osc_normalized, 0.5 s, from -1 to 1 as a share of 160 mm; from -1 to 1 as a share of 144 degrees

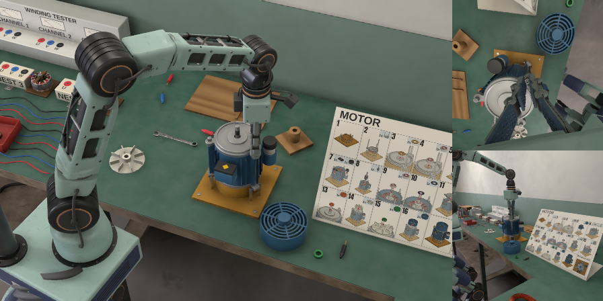R 417 -233 206, 0 0 -100, -86 -51 0, 9. Camera -557 -752 1358, 58 36 -73, 51 -86 -2

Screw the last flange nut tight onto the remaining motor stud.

[-0.004, 0.002, -0.001, 0.001, 0.000, -0.440, 1.00]
